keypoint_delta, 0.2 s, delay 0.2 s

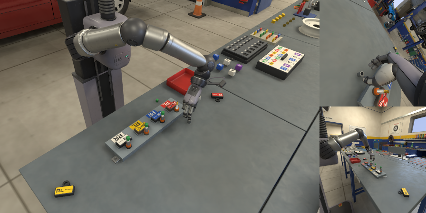R 153 618 642, -1 100 0, -54 0 -84, 30, tips 13 18 104, 20 61 105, 5 60 105, -9 34 54. Base. Camera 1524, 3 68 74, 100 -4 0

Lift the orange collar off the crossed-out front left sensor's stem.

R468453530502500505497500497t500500500i500501500m500500500r500500501 B500500500
